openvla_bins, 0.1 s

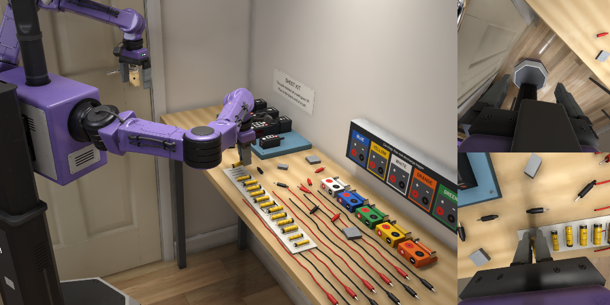R 55 24 1573, 12 84 53, 41 44 -80, 13. L -328 -251 1701, -2 88 48, 81 29 -50, 94. Base. Camera 823, 1 -88 -48

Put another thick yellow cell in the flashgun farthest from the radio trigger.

126 110 141 136 137 113 0 128 128 128 128 128 128 255 128 128 128
